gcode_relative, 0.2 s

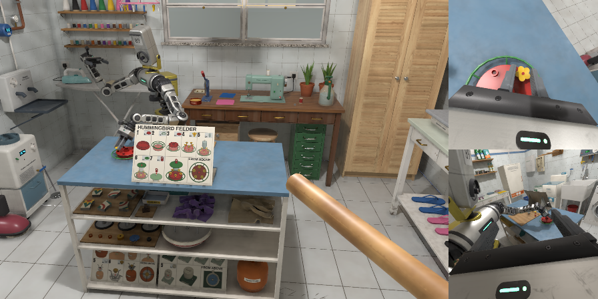R 367 -153 446, -22 97 -7, 97 23 6, 110. L 482 475 59, 68 14 -72, 19 -98 0, 29. Base. Camera 952 2349 880, -50 -76 -42, -84 55 0

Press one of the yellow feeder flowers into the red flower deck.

T2 G91 G1 X0.3 Y0.1 Z2.0 A0.1 B-0.2 C0.0 S40.4
